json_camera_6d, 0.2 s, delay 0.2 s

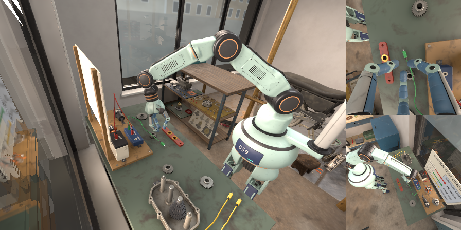R -65 63 818, 20 90 39, -98 16 14, 22, tips 0 -20 146, 16 9 146, -16 10 146. Base. Camera 613, 9 -83 -55
{"arm": {"position": [-0.065, 0.063, 0.818], "rotation": [-0.063, 0.404, -0.913, -0.978, 0.157, 0.137], "gripper": 0.022, "thumb": [0.000, -0.020, 0.146], "index": [0.016, 0.009, 0.146], "middle": [-0.016, 0.010, 0.146]}, "base": [0.000, 0.000, 0.000]}

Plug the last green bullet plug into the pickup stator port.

{"arm": {"position": [-0.084, 0.053, 0.834], "rotation": [-0.438, 0.369, -0.820, -0.839, 0.161, 0.520], "gripper": 0.023, "thumb": [0.000, -0.020, 0.147], "index": [0.017, 0.010, 0.147], "middle": [-0.017, 0.010, 0.147]}, "base": [0.000, 0.000, 0.000]}
